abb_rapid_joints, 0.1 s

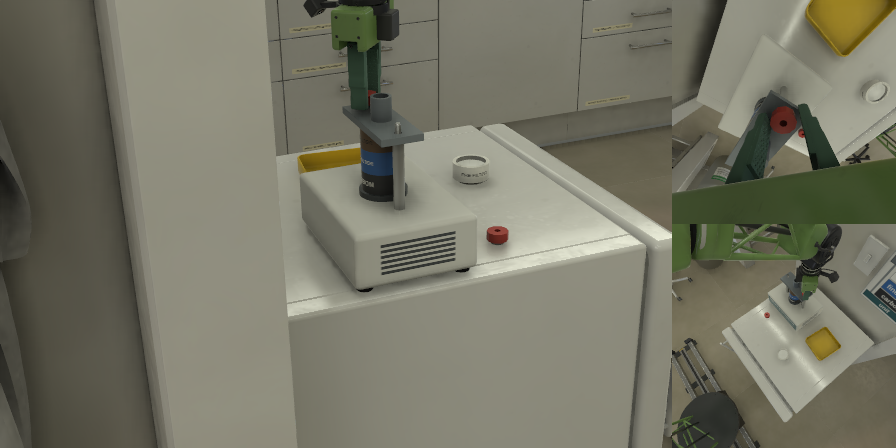R joints 9 45 79 0 56 -134, 976 -152 190, 0 0 -100, -82 -57 0, 37. Torso joints 664. Base. Camera 1713 962 627, -47 -78 -42, -84 54 -4
MoveAbsJ [9.5,44.9,79.0,0.2,55.9,-134.3], vmax, fine, tool0;
g_MoveTo 36.8;
Set_torso [663.7];
Set_base [0.0,0.0,0.0];

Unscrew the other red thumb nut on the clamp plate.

MoveAbsJ [9.4,44.9,79.0,0.1,55.9,-114.3], vmax, fine, tool0;
Set_base [0.0,0.1,0.0];
